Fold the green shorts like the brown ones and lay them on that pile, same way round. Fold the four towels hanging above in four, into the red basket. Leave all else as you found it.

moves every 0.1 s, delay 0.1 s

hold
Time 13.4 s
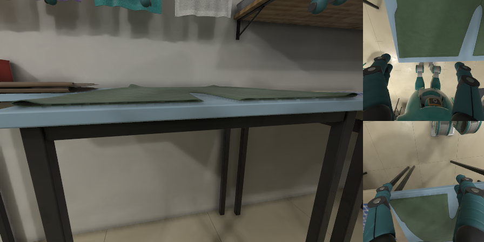C514 R556480303500600500401500485126t500425646i512574647m488574647e624440279 L465468327501600500599499515126t500575645i512426647m488426647e406425285 E492514

E507508
E521524
E532538
E531535
hold
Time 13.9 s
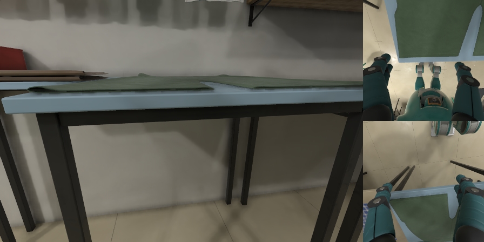C518 R561478299500600500400500492126t500425646i512574647m488574647e628438271 L472466329501600500600499509126t500575645i512426647m488426647e410423291 E496518

hold
hold
hold
hold
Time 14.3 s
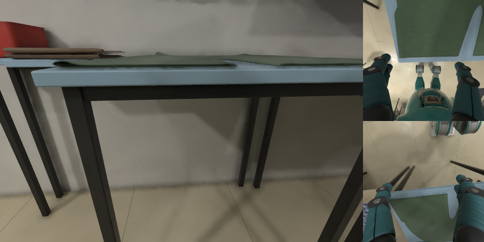C523 R565477295500600500400500499126t500425646i512574647m488574647e630436262 L479464331501600500600499502126t500575645i512426647m488426647e415421297 E500523

hold
hold
R500498500 L500498500
R500495500e500497501 L500494500e500501503
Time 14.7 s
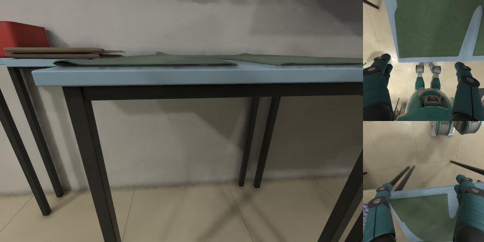C523 R566477295500600500400500499126t500425646i512574647m488574647e630436262 L479464331501600500600499502126t500575645i512426647m488426647e415421297 E500523

R500490499e500494501 L500489499e500500504
R500485499e500489501 L500486500e500496503
R500481500e499485501 L500482500e501492503
R500477500501500500500e499482501 L500476500e502488502
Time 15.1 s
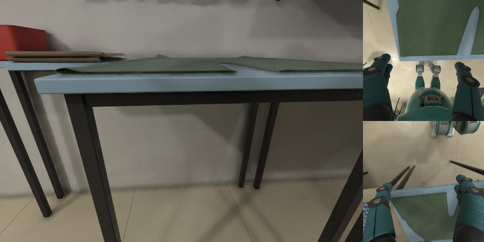C523 R566476295500600500400500499126t500425646i512574647m488574647e630436263 L479463330501600500600499502126t500575645i512426647m488426647e416424299 E500523

R500474500e499482502 L500474499e503485501
R500473500e498481502 L500474500501500500500e503483499
R500478500e499482501 L500479500e502485499
R500481500e499482500 L500480500e502485499
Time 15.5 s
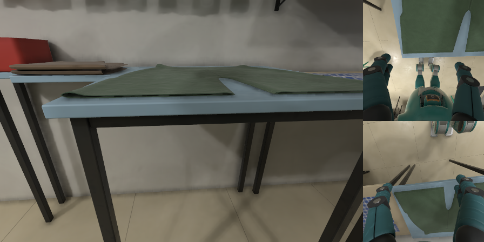C523 R566474294500600501400500499126t500425646i512574647m488574647e630438263 L479461330501600501600499502126t500575645i512426647m488426647e417427298 E500523

R500480500e499482500 L500479500e502484499
R500480500e499482500 L500480500e502483499
R500479500e499481500 L500480500e502482498
R500479500e499481499 L500479500e502482498
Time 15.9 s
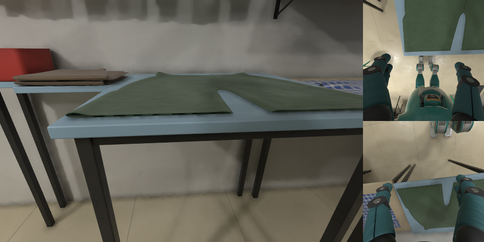C523 R566473294500600501400500499126t500425646i512574647m488574647e629439262 L479460329501600501600499502126t500575645i512426647m488426647e417428297 E500523

R500481499e499482499 L500480499e501483498
R500479500501500500500e499481499 L500479499e501481497
R500479500e499479498 L500479500e501480496
R500479499e499479497 L500479500e502480496
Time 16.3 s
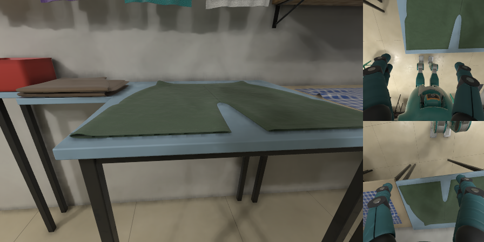C523 R566473292500600502400500499126t500425646i512574647m488574647e629439260 L479460327501600501600499502126t500575645i512426647m488426647e418428294 E500523

R500479499e499479497 L500479500e502480496
R500479500e499478497 L500479499e502479495
R500477500e499477497 L500477499501500500500e502477493
R500477499e498477496 L501477499e503476492
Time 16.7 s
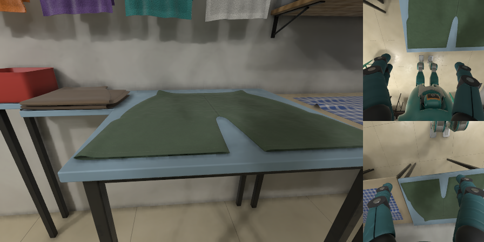C523 R566474291500600502400500499126t500425646i512574647m488574647e629441258 L479461326500600501600500502126t500575645i512426647m488426647e419430291 E500523

R500480499501500500500e499479495 L501480499e503479492
R500481500e498480495 L500481500e504480491
R500479500e498478494 L500478500e505477489
R500480500e497479494 L500481500e506478488
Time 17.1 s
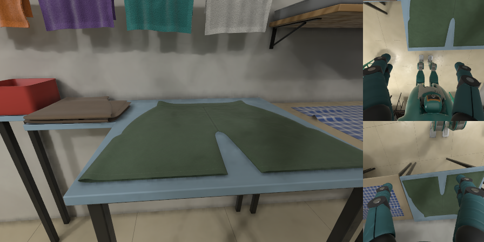C523 R566477289500600503400500499126t500425646i512574647m488574647e628442254 L479463324500600502600500501126t500575645i512426647m488426647e422431285 E500523

R501483500499500500500e496483495 L500485501e507481488
R500488501e496487495 L500491501499500500500e508485488
R500493502499500500500e496491496 L500495502498500500500e509490489
R500500502499500500500e497500500 L500501503e507498495
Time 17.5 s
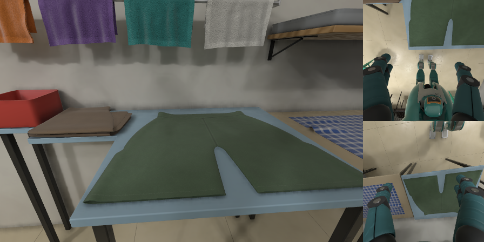C523 R566482288500600501400500499126t500425646i512574647m488574647e626448251 L479469323501600501600499501126t500575645i512426647m488426647e425436279 E500523

R500503502499500500500 L500505503499500500500
hold
R500497500
L500495498
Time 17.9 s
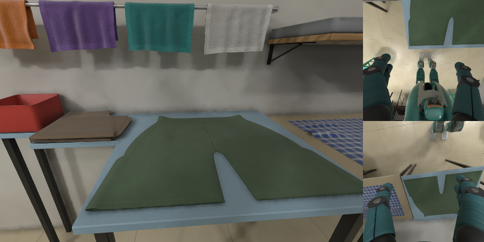C523 R566485289500600499400500499126t500425646i512574647m488574647e625452251 L479473325501600499600500501126t500575645i512426647m488426647e426440280 E500523

hold
R500498500500500500500 E506490
R500499500 E521466
E539438
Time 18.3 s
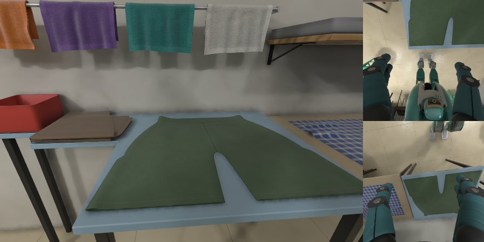C522 R566485289500600500400500499126t500425646i512574647m488574647e626451251 L480473325501600500600499501126t500575645i512426647m488426647e426439280 E500522

E550419
E549422
E534445
hold
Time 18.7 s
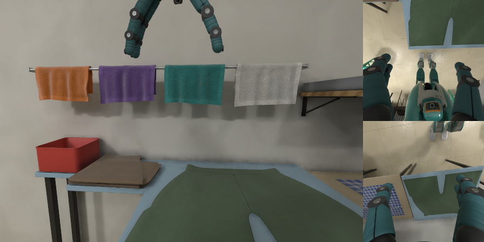C504 R577492275500600500402500520126t500425646i512574647m488574647e628459226 L500480327501600500598499481126t500575645i512426647m488426647e439447294 E512504

hold
hold
hold
hold
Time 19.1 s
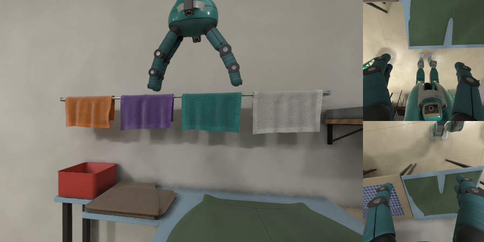C500 R579494272500600500403500524126t500425646i512574647m488574647e628460221 L504481328501600500597499477126t500575645i512426647m488426647e441448297 E514500

hold
hold
B504498507
B511493520
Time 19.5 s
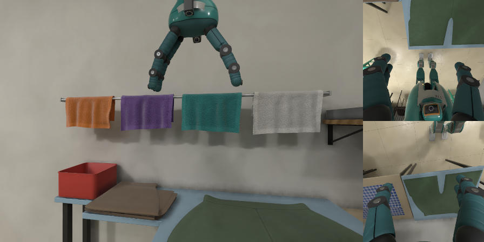C500 R579494272500600500403500524126t500425646i512574647m488574647e628460221 L504481328501600500597499477126t500575645i512426647m488426647e441448297 E514500

B519488535
B527483549
B534480559
B538478566
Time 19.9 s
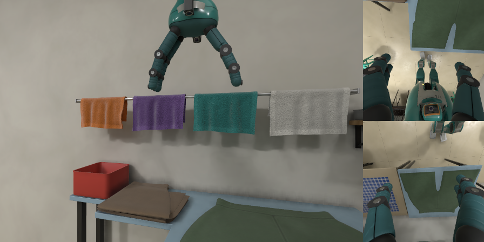C500 R579494272500600500403500524126t500425646i512574647m488574647e629460226 L504481328501600500597499477126t500575645i512426647m488426647e441448298 E514500

B540477571
B541477572
B539478569
B534481562
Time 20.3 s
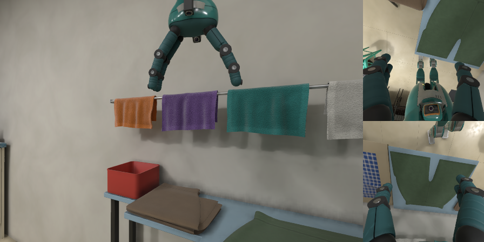C500 R579494272500600500403500524126t500425646i512574647m488574647e628460221 L504481328501600500597499477126t500575645i512426647m488426647e441448297 E514500

B529483553
B522487540
B515491526
B506496511
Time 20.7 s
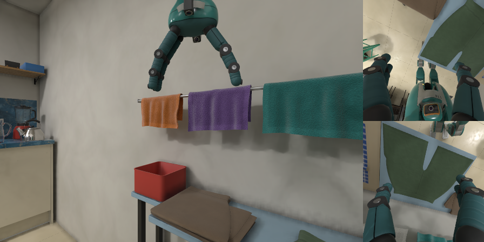C500 R579494272500600499403500524126t500425646i512574647m488574647e627460220 L504481328501600500597499477126t500575645i512426647m488426647e441448297 E514500

hold
hold
hold
hold
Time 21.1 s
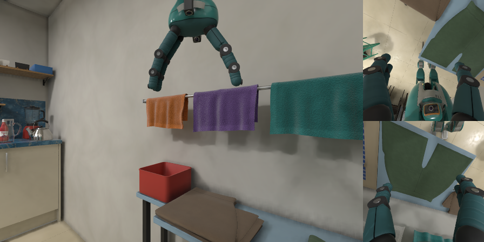C500 R579493272500600500403500524126t500425646i512574647m488574647e628460221 L504481328501600500597499477126t500575645i512426647m488426647e441448297 E514500

hold
L500500500
hold
hold
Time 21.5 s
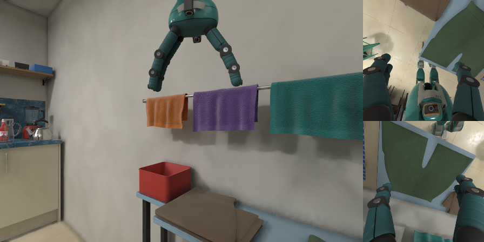C500 R579494272500600500403500524126t500425646i512574647m488574647e628460221 L504481328501600500597499477126t500575645i512426647m488426647e441448297 E514500

hold
E499502
E484517
E457543
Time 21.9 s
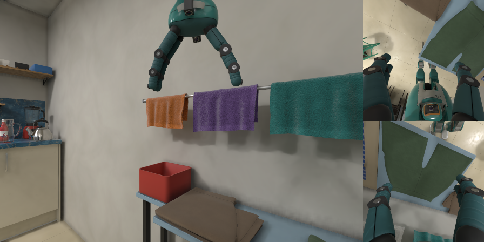C500 R579494272500600500403500523126t500425646i512574647m488574647e628460221 L503481328501600500597499477126t500575645i512426647m488426647e441448297 E514500

E430570
E417582
E427573
hold
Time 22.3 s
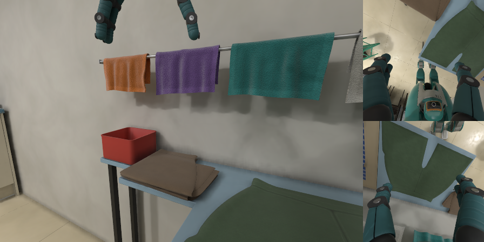C513 R566488288500600500400500500126t500425646i512574647m488574647e626455250 L480476325501600500600499500126t500575645i512426647m488426647e427443280 E501514

hold
hold
hold
hold
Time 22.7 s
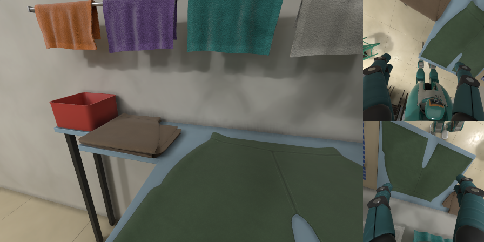C523 R556485298500600500401500484126t500425646i512574647m488574647e621451269 L465472320501600500599499516126t500575645i512426647m488426647e419439268 E492523

hold
hold
R500502500 L500502501
R500509502499500500500e499513508 L500511502499500500500e497512508
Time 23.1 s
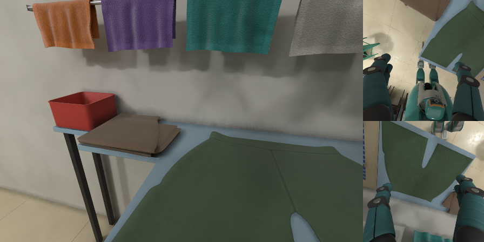C523 R556485298500600500401500484126t500425646i512574647m488574647e621451270 L465472320501600500599499516126t500575645i512426647m488426647e419439268 E492523

R500519503498500500500e499528516 L499522504498500500500e492525516
R499528503497500499500e500537520 L499530504497500500500e488535521
R500526502e501536517 L500525502e487535518
R500525499501500500500e501536514 L500523499501500500500e488534515
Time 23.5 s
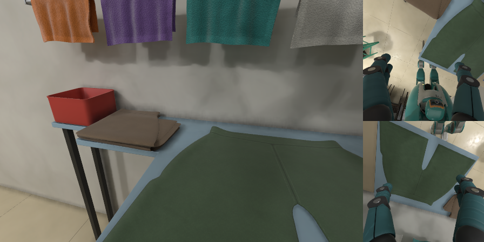C523 R555486299501600496401500484126t500425646i512574647m488574647e620457277 L465474322501600497599500516126t500575645i512426647m488426647e415444276 E492523

R501520497e501532511 L500519497e491531512
R501519497501500500500e500530510 L500517497501500500500e494530511
R500518499e500526508 L500515499501500500500e495528509
R500517499501500500500e500522507 L500515499e497525508
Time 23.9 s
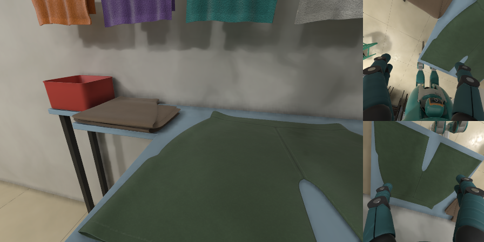C523 R555482300501600498401500484126t500425646i512574647m488574647e620457283 L464470323501600498599499516126t500575645i512426647m488426647e411444282 E492523

R500514499e500520505 L500513498501500500500e498521507
R500510498501500500500e499517505 L501508498e499516504
Re499509503 L500501498501500500500e500507502
Le500500500
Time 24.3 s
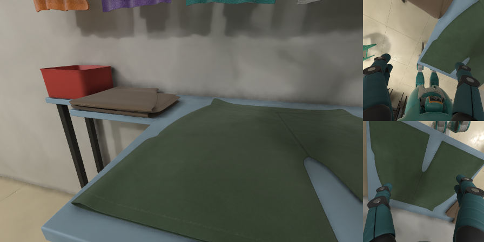C523 R555477301501600500401501484126t500425646i512574647m488574647e620453286 L464465323501600500599499516126t500575645i512426647m488426647e411441286 E492523

R500499500
hold
R500502500500500500500 L500503501
R500501501t500502500i500498500m500498500 Lt500497500i500503500m500503500
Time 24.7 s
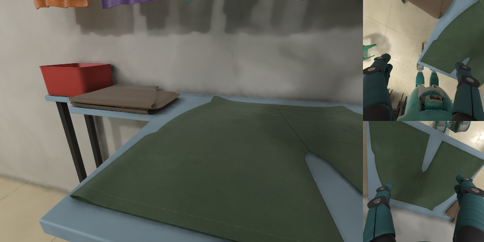C523 R555476301501600500401501484126t500425646i512574647m488574647e620452286 L464464323501600500599499516126t500575645i512426647m488426647e410440285 E492523

R498503506501501500500t500511500i500489500m500489500 L501505498t500489500i500511500m500511500
R495506513502502501500t500512500i500488500m500488500e498497501 L502510495500502500500t500488500i500512500m500512500e496503499
R493509518503503501500t500510499i500489499m500489499e498494500 L503514494500503500500t500490500i500511500m500511500e493499496
R492510521503504500500t500507499i500490499m500490499e497495502 L503515494500503500500t500492500i500511500m500511500e493497496
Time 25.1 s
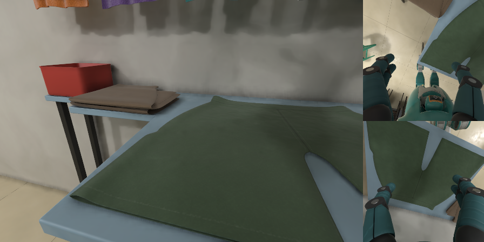C523 R554478305500600502401500486110t500436646i512563647m488563647e619451286 L465467322501600500599499514110t500564646i512437647m488437647e409440284 E492523

R491511523503505501500t500506500i500489500m500489500e496495504 L503517492500503500500t500494500i500511500m500511500e492496494
R491512525504505501500t500506500i500488500m500488500e496494503 L504519492500503500500t500494500i500511500m500511500e492495494
R491514527505505501500t500506500i500487500m500487500e495495505 L504520491500504500500t500494500i500511500m500511500e493496494
R490515529505505501500t500507500i500488500m500488500e492501508 L505521490500504500500t500493500i500511500m500511500e494500497
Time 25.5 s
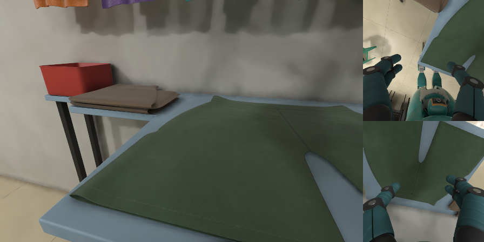C523 R550482314500600506400500492092t500442646i512552647m488552647e618450288 L466473319500600500599500511092t500557646i512448647m488448647e406438283 E492523

R490516530505506501500t500508500i500488500m500488500 L504523489500504500500t500492500i500511500m500511500
R489517532506506501500t500509500i500488500m500488500 L504524489500505500500t500492500i500512500m500512500
R489518533506506501500t500509500i500490500m500490500 L505524489500505500500t500491500i500512500m500512500
R490519534506507501500t500509500i500495500m500495500 L506525488500505500500t500491500i500505500m500505500
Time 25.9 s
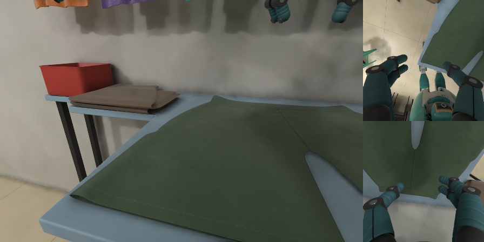C523 R546489327499599514400499501069t500451646i512537647m488537647e614452293 L468483314500600500600500504070t500549646i512461647m488461647e404440282 E492523

R490520535506507501500t500509500i500497500m500497500 L506527488500505500500t500491500i500505500m500505500
R490521535506507501500t500512500i500498500m500498500 L505527488500505500500t500489500
R490521535506507501500t500505499i500494499m500494499 L505527487500505500500t500496499i500506499m500506499
R491521534507507501500t500501500i500499500m500499500 L506526488500505499500i500501500m500501500
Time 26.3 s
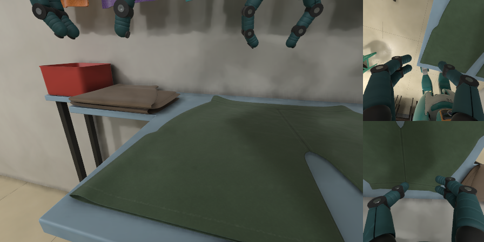C523 R541498342500598522401497511052t500463646i512532647m488532647e608458299 L471494309500600500600500496052t500538646i512469647m488469647e403446283 E492523

R491521534507507501500t500503500i500498500m500498500 L506527488499505499500t500497500
R492521533506507501500t500512498i500493499m500493499e486510510 L505526488500505500500t500496500
R492521533505506501500t500501500i500501500m500501500e486511509 L505525488500505500500i500499500m500499500
R493520532505505501500t500500501e485515509 L505524488500504500500
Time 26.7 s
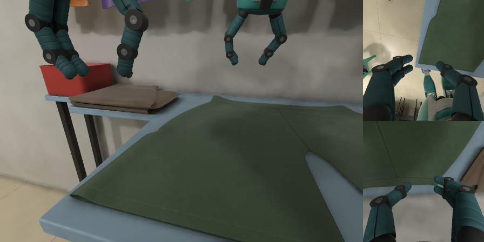C523 R537507357501595531402494521042t500469645i512528646m488528646e601463304 L473506304500600500599500488046t500533646i512470647m488470647e402452284 E492523

R494520530t500497501 L505523489500504500500
R494520528501501500500 L505523489500504500500
R495518527 L504520490500504500500
R495518525 L504519491500504500500
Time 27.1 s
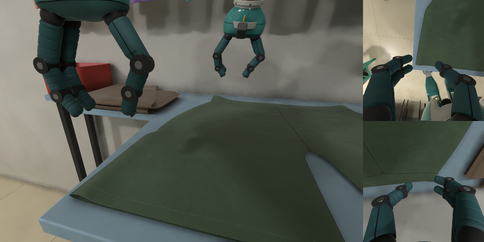C523 R533516372502594534404493525044t500469646i512530646m488530646e592470308 L476517298500600500598500481045t500532645i512470647m488470647e403458286 E492523

R496517523 L504518492500503500500
R497516520 L503517492500503500500
R498514518 L503515493500503500500
R498512516 L503512494500502500500
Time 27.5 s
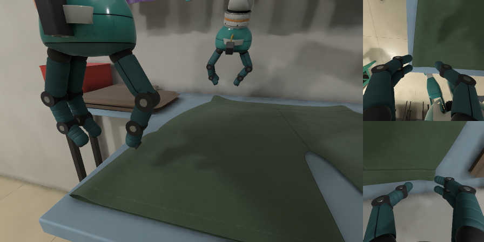C523 R532524382502594535403493525044t500469646i512530646m488530646e585473311 L477525294499600500597501476045t500532645i512470647m488470647e405463287 E492523

R498507510 L502508496
R499502504
hold
L500500500
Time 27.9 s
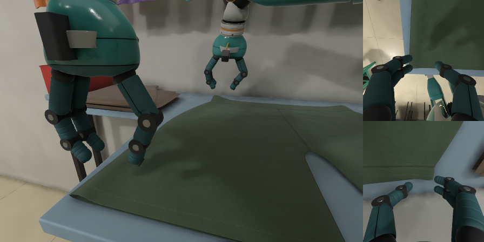C523 R531526386502594535403493525044t500469646i512530646m488530646e582474312 L478528293499600500597501475045t500532645i512470647m488470647e405464287 E492523

hold
R500503500 L500503500
R500507499 L499506500500501499500
R500511499 L499508500
